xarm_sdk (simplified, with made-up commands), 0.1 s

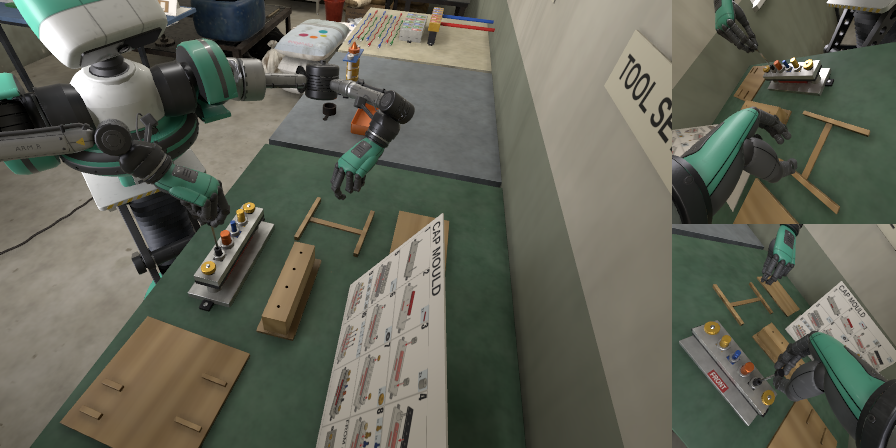R 402 34 187, 3 1 -100, 53 85 2, 7, tips 16 34 124, 24 57 125, 7 56 126, -10 43 56, -22 42 51. L 435 367 134, -1 0 -100, 0 100 0, 31, tips 15 -24 125, 24 -70 126, 7 -70 126, -10 -40 66, -21 -39 60. Base. Camera 968 -104 702, -56 46 -70, 60 80 4
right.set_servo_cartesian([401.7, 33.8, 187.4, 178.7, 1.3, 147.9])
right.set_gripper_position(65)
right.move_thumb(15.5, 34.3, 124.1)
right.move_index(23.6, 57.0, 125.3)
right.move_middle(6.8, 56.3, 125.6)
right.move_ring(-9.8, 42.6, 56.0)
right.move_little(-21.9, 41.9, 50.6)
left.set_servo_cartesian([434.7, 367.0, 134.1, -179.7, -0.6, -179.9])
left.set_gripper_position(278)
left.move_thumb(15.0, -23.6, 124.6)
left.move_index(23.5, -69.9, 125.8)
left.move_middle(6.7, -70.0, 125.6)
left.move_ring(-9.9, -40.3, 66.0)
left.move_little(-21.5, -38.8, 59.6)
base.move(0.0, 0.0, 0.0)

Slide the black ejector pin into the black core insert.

right.set_servo_cartesian([401.5, 32.5, 184.1, 178.7, 1.3, 147.9])
right.set_gripper_position(0)
right.move_thumb(15.6, 43.0, 121.4)
right.move_index(22.8, 52.3, 123.9)
right.move_middle(6.3, 52.1, 124.3)
right.move_ring(-9.9, 42.7, 55.9)
right.move_little(-21.3, 41.6, 50.9)
left.set_servo_cartesian([434.7, 367.1, 134.0, -179.7, -0.6, -179.9])
left.move_thumb(15.2, -23.6, 124.6)
left.move_middle(6.7, -70.6, 125.6)
left.move_little(-20.9, -39.0, 58.9)
